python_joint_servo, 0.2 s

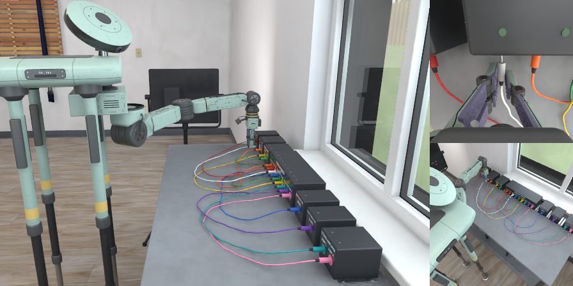R joints -49 95 86 52 -91 -96 7, 846 263 54, 0 0 -100, -18 -98 0, 10. Torso joints 591. Base. Camera 219 -1435 597, 24 93 -29, 97 -25 0
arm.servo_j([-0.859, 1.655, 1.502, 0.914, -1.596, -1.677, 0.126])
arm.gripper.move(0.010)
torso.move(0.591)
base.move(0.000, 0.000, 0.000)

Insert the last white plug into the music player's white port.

arm.servo_j([-0.814, 1.654, 1.503, 0.845, -1.586, -1.674, 0.150])
arm.gripper.move(0.000)
